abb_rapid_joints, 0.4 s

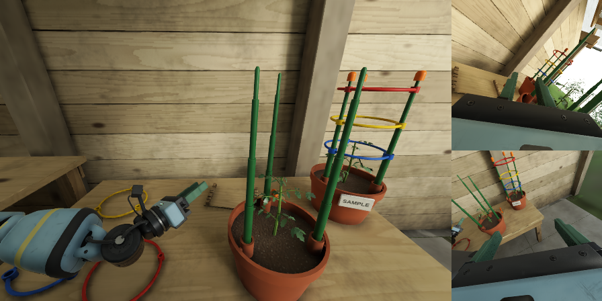R joints 80 91 53 123 -60 109 35, 235 -396 1202, 88 21 -43, 24 -97 2, 110. L joints 90 85 -77 137 -46 -51 -34, 540 323 917, 97 -16 19, -23 -85 47, 36. Torso joints 251. Base. Head 32 22. Camera 239 49 1189, 79 49 -37, 52 -85 0
T_ROB_R: MoveAbsJ [79.9,90.8,53.3,123.1,-60.1,108.8,35.3], vmax, fine, tool0;
T_ROB_R: g_MoveTo 110.0;
T_ROB_L: MoveAbsJ [89.7,84.7,-76.8,137.1,-46.1,-50.9,-34.1], vmax, fine, tool0;
T_ROB_L: g_MoveTo 36.4;
Set_torso [251.4];
Set_base [0.0,0.0,0.0];
Set_head [31.6,21.9];

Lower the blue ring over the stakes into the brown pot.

T_ROB_L: MoveAbsJ [89.5,87.4,-74.8,136.3,-16.2,-60.3,-46.0], vmax, fine, tool0;
Set_base [0.1,-0.1,0.0];
